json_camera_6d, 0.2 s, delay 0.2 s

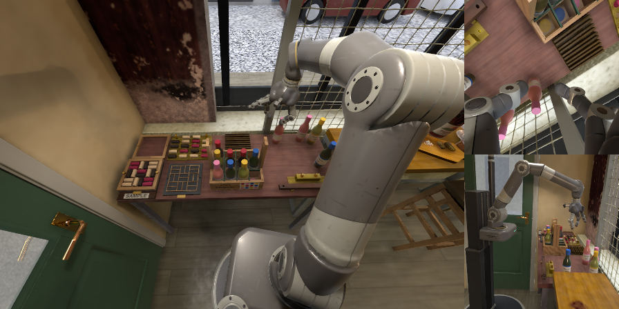R 200 -169 780, -9 55 83, -80 -53 27, 41, tips 0 -33 175, 30 125 157, 0 31 178, -30 119 162. Base. Camera 1664, 0 -60 -80
{"arm": {"position": [0.200, -0.169, 0.780], "rotation": [-0.592, 0.642, -0.488, -0.802, -0.532, 0.272], "gripper": 0.041, "thumb": [0.000, -0.033, 0.175], "index": [0.030, 0.125, 0.157], "middle": [0.000, 0.031, 0.178], "ring": [-0.030, 0.119, 0.162]}, "base": [0.000, 0.000, 0.000]}

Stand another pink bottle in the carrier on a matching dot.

{"arm": {"position": [0.251, -0.204, 0.853], "rotation": [-0.274, 0.770, -0.576, -0.956, -0.282, 0.079], "gripper": 0.041, "thumb": [0.000, -0.034, 0.175], "index": [0.030, 0.125, 0.157], "middle": [0.000, 0.031, 0.178], "ring": [-0.030, 0.123, 0.158]}, "base": [0.000, 0.000, 0.000]}
